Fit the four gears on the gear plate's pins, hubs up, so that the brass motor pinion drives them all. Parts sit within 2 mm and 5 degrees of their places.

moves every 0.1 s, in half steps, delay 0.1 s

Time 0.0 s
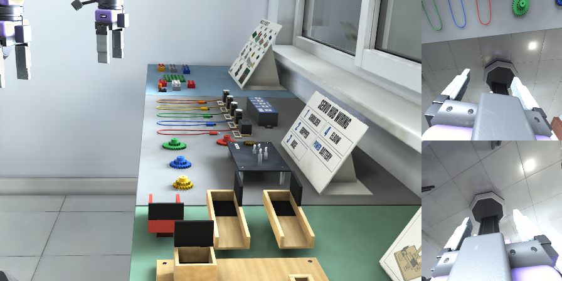C517 R393557530500600500481500402094e331483477 L434553602500600500481500402094e366481648

hold
B504500503
B513500511
B527501523
L506504501 B541501535
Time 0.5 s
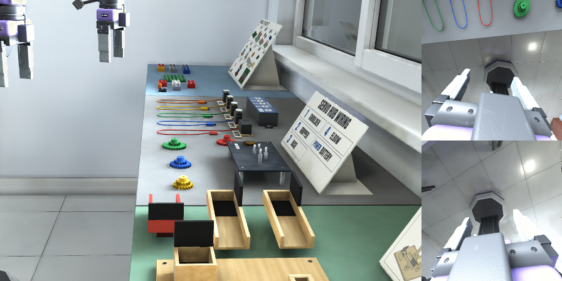C517 R396557531501600500483500401094e334483477 L436553604500600500483500402094e367481648

B553502544
L505504503 B561503551
R504500502 B566503557
B567503556
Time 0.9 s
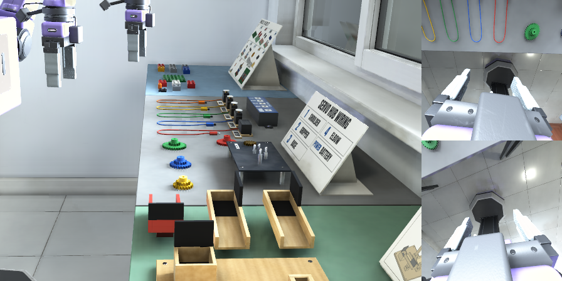C517 R423557539500600500496500400094e364483477 L453553617500600500495500400094e377481651

B566503555
B561503552
R497500501 B553502545
B542502534
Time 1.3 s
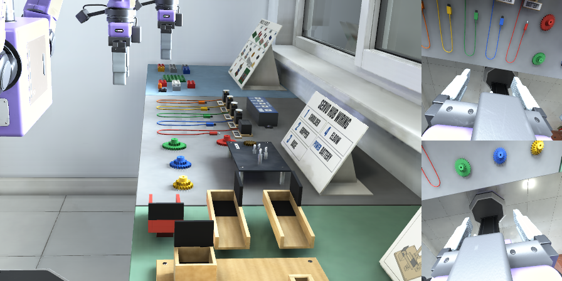C517 R452557553500600500511500401094e404483483 L470554634500600500510500401094e390481657

B529501524
L495496497 B514501511
R495498496 L495496496
L495496496
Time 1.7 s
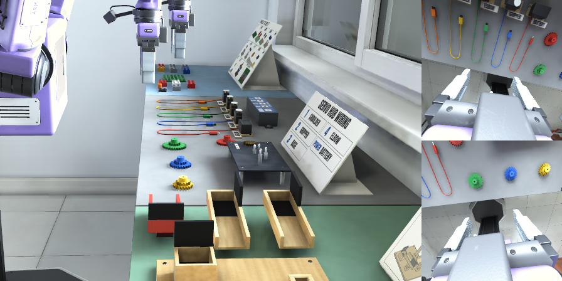C517 R463557560500600500517500401094e423483488 L477554642499600500516500401094e396481661

hold
hold
hold
hold
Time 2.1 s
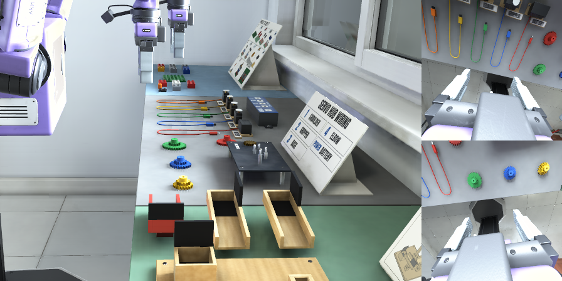C517 R463557559500600500516500401094e423483488 L476554641500600500516500401094e397481660

hold
hold
hold
R510508494500500500460e514510489 B500500500
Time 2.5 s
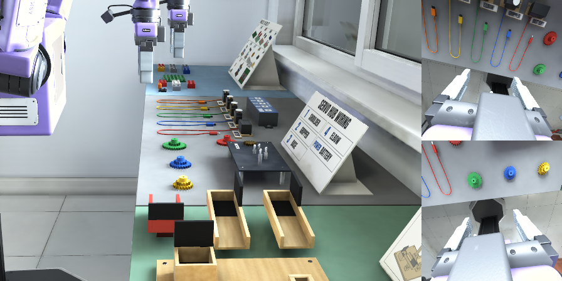C517 R462557559500600500516500401094e423483488 L476553641500600500516500401094e397481660

R519520485500502500460e532522475
R538540467500504500460e558544457
R555558455500504500486e571562445
R569576444500504500500e565568447
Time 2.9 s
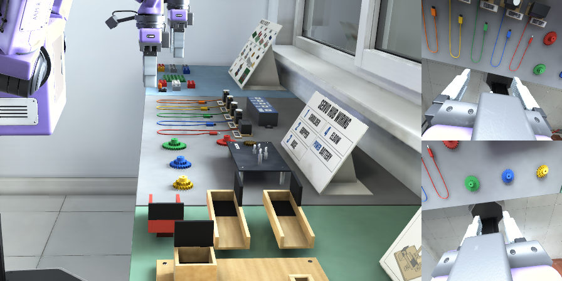C517 R467561556500600500515500401040e428486484 L476553641500600500516500401094e396481660

R574586438500504500500e551562458
R574592438500506500500e542552469
R570592443e538548476
R558586453499504497500e535542483
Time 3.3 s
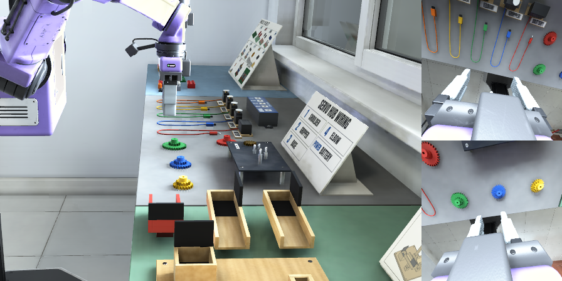C517 R479576545499600500512500401040e438498476 L476553641500600500516500401094e396481660

R544576464
R527558477499502497500
R512542488
R506522496
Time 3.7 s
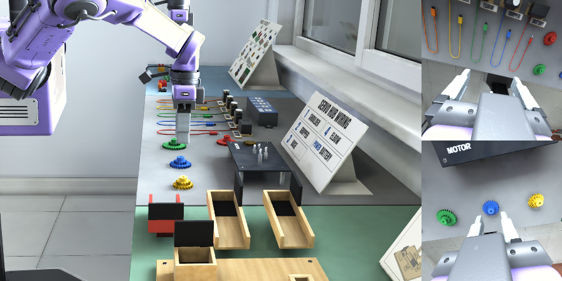C517 R487589539500600500511500401040e444504474 L476553641500600500516500401094e396481660

hold
hold
hold
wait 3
R496514503
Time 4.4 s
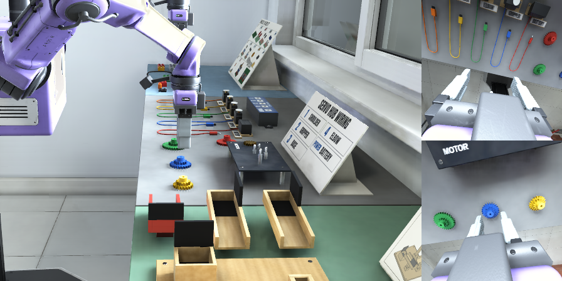C517 R487591539500600500511500401040e445505474 L476553641500600500516500401094e397481660

R492530507
R490546506
R493548505e520516505
R497538501
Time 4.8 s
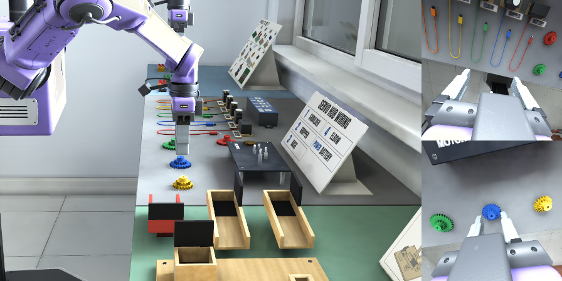C517 R486597540500600500511500401040e446506475 L476553641500600500516500401094e397481660

R500522500
hold
R500502500
hold
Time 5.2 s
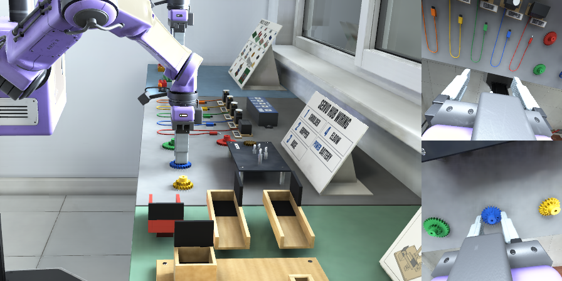C517 R486601540500600500511500401040e448508476 L476553641500600500516500401094e397480660

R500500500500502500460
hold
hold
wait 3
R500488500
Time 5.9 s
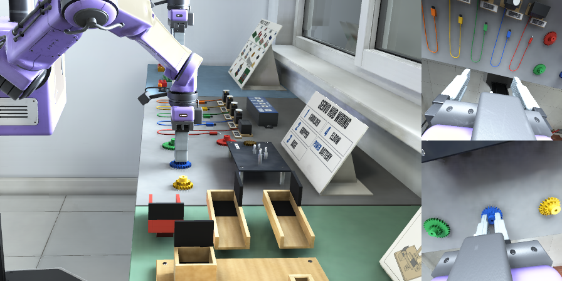C517 R486601540500600500510500400016e448508476 L476553641500600500516500401094e397481660

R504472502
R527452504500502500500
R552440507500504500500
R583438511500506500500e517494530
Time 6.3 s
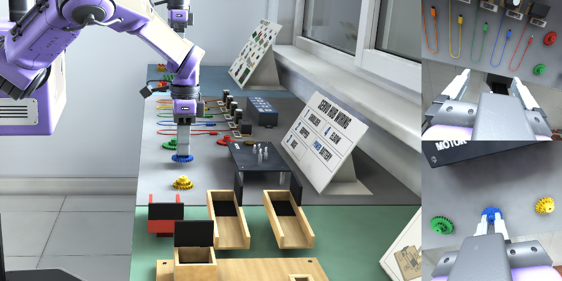C517 R488595540500600500509500400016e447506476 L476553641500600500516500401094e397481660

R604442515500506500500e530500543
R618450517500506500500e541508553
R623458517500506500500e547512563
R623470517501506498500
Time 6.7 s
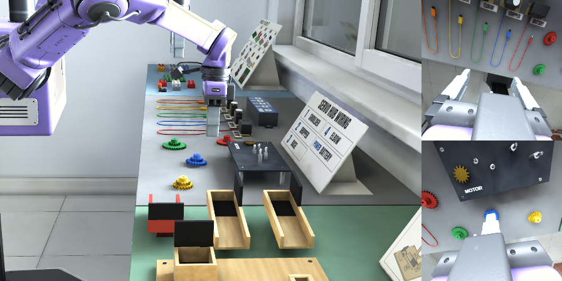C517 R507585543499600500505500400000e451505483 L476553641500600500516500401094e396481660

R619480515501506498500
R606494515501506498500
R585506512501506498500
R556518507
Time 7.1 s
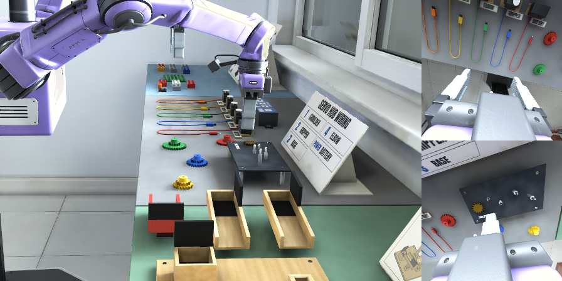C517 R527582546499600500502500400000e460509495 L476554641500600500516500401094e396481660

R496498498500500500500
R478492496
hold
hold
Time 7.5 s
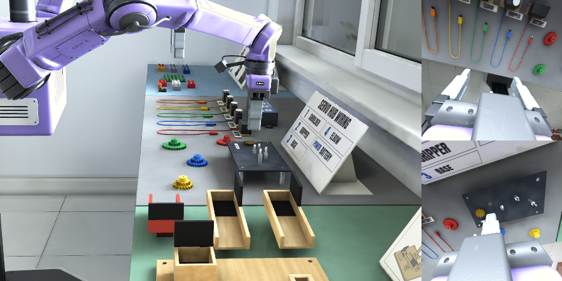C517 R528582546499600501501501400000e462511498 L476553641500600500516500401094e397481660

hold
R489504499500498500540
R468506498500496500500
R437508496500494500500e475482459
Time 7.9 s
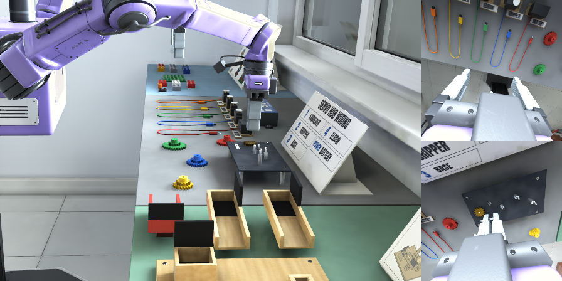C517 R527582546499600500502500400024e462510498 L476554641500600500516500401094e397481660

R412514493500494500500e464478445
R393520493500494500500e457476437
R382524492500492500500e454476440
R390526494500492500500e458482449
